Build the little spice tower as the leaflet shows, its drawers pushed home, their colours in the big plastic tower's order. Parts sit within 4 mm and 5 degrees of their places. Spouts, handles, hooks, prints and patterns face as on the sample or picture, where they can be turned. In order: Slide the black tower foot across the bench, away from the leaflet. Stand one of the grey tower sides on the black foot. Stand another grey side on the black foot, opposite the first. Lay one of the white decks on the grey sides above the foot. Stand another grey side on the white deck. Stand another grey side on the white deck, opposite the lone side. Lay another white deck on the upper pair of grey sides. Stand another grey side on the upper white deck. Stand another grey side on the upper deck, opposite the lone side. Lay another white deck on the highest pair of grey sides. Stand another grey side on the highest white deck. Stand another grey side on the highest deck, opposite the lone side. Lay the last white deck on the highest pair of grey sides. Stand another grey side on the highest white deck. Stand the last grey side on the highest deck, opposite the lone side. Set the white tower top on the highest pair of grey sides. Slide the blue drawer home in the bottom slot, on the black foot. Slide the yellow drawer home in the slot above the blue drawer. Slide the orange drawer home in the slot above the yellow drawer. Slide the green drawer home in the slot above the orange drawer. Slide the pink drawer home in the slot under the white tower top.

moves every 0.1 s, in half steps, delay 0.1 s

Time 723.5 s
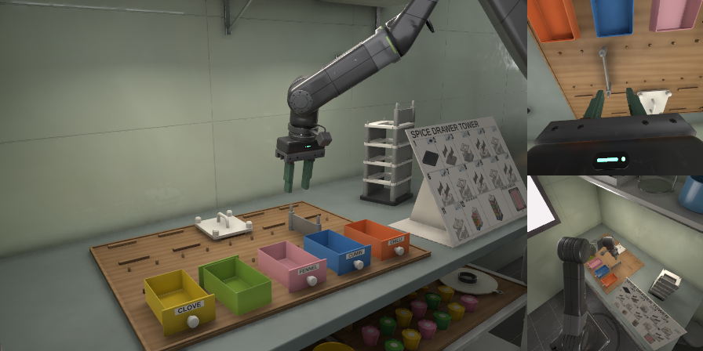C514 R522571494491599514415500447040e590458448

hold
hold
hold
hold
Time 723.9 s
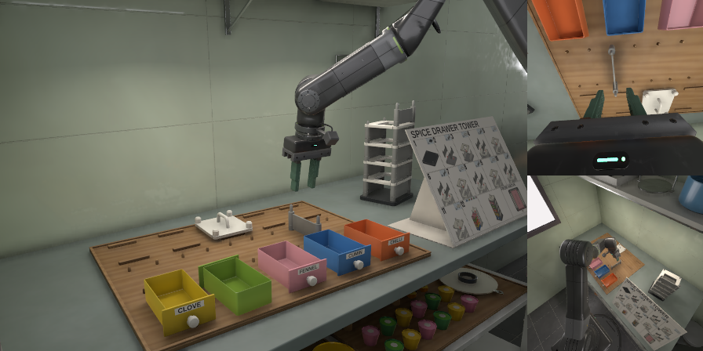C514 R524571496491599514415500447040e594458451

hold
R490486490
R474474481
R473452480
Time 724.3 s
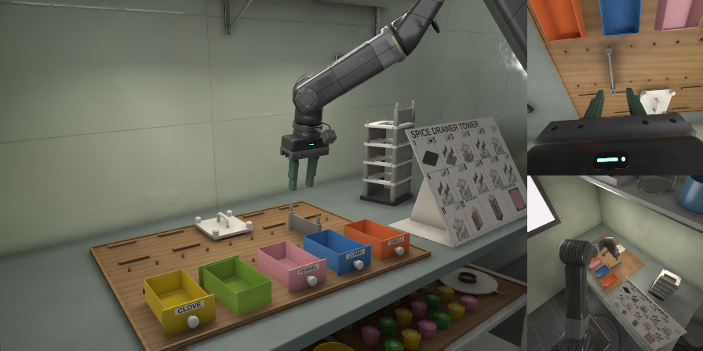C514 R522569494491599514415500447040e594458450

R487438488
R517452508
R543486527
R542526528500502500500
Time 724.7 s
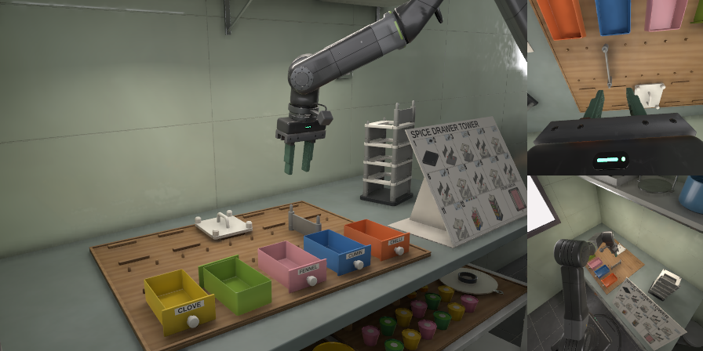C514 R522560494491598515415500447040e597455448

R526552516
R511552505
R506536500
R504516498
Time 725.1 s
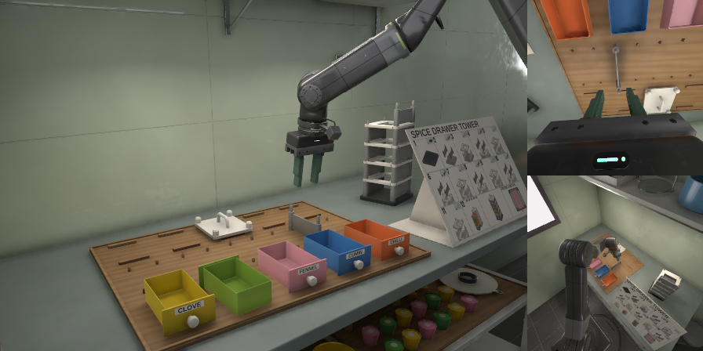C514 R526570497491599515415500448040e596456451

R503502500
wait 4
R501498499
hold
R501498499
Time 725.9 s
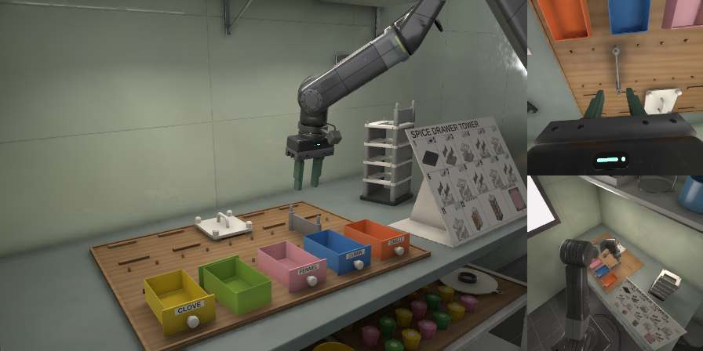C514 R526571497491599515415500448040e595457452

hold
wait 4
R499522499
R497548497
R496564496
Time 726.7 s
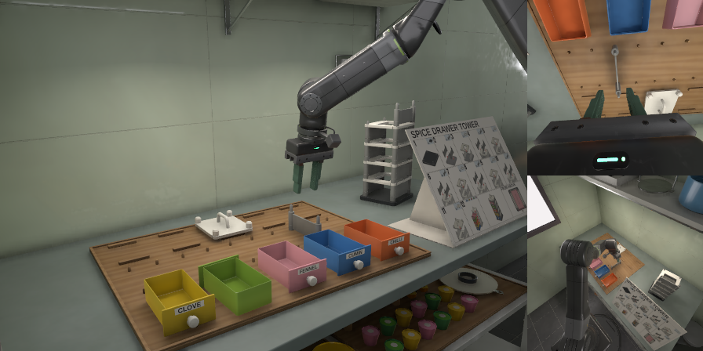C514 R526575497491599515415500448040e594458452

R498566496
R500566497
R501562499
R503552500
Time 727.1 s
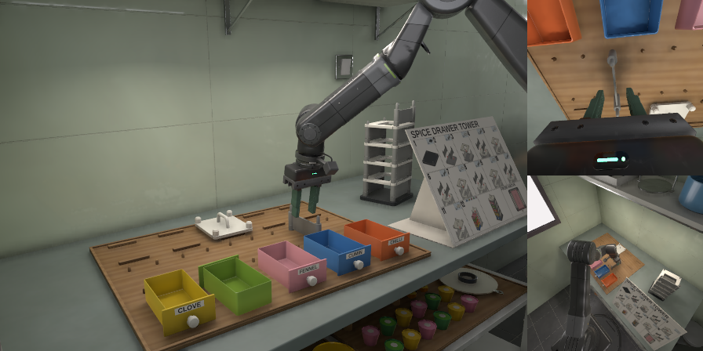C514 R525590496491599515415500448040e587466453

R504540498
R504522498
R503506500
hold
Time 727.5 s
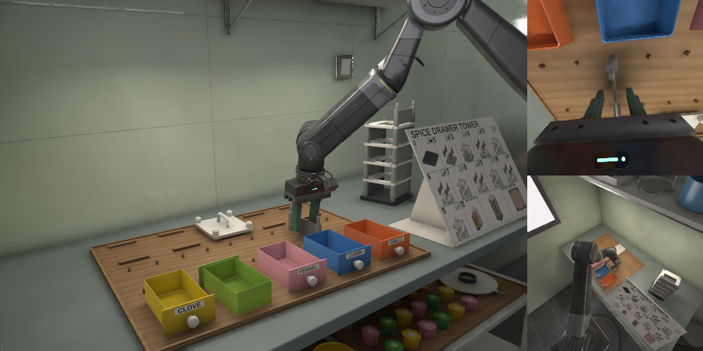C514 R525597496491599515415500448040e583471455

hold
R503498500500500500460
hold
hold
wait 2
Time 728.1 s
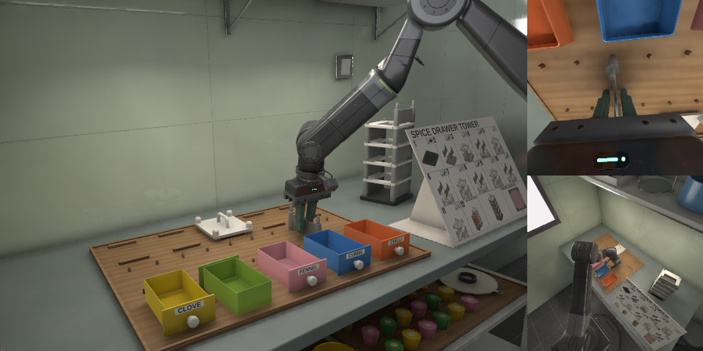C514 R525597496491599515415500448009e583471455

hold
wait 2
R503468500
R506438505
R520418522500506500500
